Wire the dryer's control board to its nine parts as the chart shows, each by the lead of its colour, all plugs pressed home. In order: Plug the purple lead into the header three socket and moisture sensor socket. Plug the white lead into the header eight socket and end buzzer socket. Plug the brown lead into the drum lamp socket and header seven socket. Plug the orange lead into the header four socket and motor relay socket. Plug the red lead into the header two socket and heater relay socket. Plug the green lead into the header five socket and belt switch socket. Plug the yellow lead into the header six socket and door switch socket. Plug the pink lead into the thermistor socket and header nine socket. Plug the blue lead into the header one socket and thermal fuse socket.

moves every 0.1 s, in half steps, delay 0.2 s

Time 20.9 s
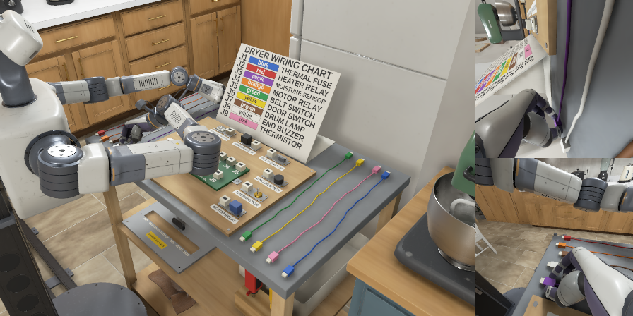C534 R400695548455577455429500571005t515530624i516557626m506544567r490541559l479540554e474654480 L485695633558559556431500573004t515467624i516442625m506456565r491459558l479459552e363668607

R502480501 L498482499m500499499r500499499l500499499
R508458502503500499500e507474495 L492464493497500501500
R517434498505500496500e513458489 L487444486496500503500
R529418489509500491500e521442475 L476430473491500509500
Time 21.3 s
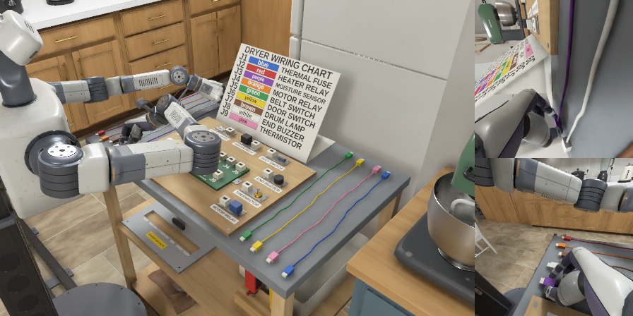C534 R400693548455577455429500571005t515530625i516557626m506544566r490541559l479541553e474653480 L485694633559559556431500573004t515467624i516442625m506456563r490459557l478459551e363667607

R543408476515500485500e526430462 L466424458487500516500
R554408464521500479500t501507498r499501500e531424444 L458426444480500523500
R561410456524500474500t501509498i501493498r499501499e528424429 L451430436474498527500
R566414452526500473500t501510497i501491497m500501498l500500499e526430421 L448428430469498531500e495448513
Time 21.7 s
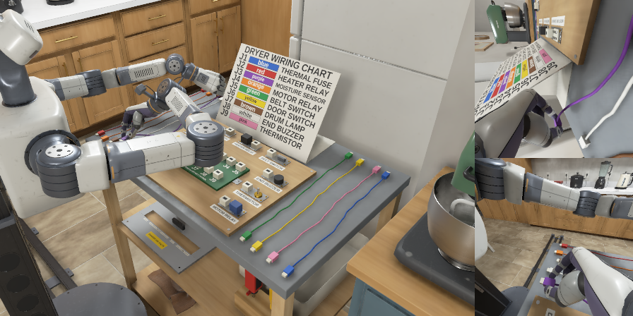C534 R406679546459582460429499571005t515530625i516557626m506544566r490541559l479541553e478643476 L481682628555565552431500573004t515467624i516442625m507455562r490458556l478458551e360661610

R569422451525500475500t502511497i502490497r500501498l500501498e520442419 L444434428469500531500
R575434455525500475500t502512497i502488496m500501497r500501498 L448430430469500531500
R584458456526500473500t501513496i502487495r500501498 L447440427468500533500
R598476456525500472500i502486495 L460444425470500534500
